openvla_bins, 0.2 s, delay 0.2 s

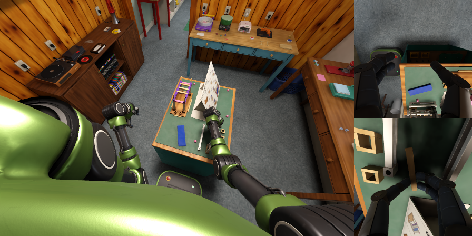R 284 82 983, 0 49 87, -100 -2 2, 9, tips 0 -12 143, 12 13 145, -12 14 145. L -284 10 819, -5 45 89, 37 -82 44, 75, tips 0 47 146, 12 -45 147, -12 -46 147. Base. Camera 934, 0 -49 -87

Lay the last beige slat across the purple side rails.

128 128 128 128 128 128 0 128 129 128 128 127 128 128 128 128 128 128 128 128 128 128 153 128 128 128 128 128 128 128 128 128 128 128 128
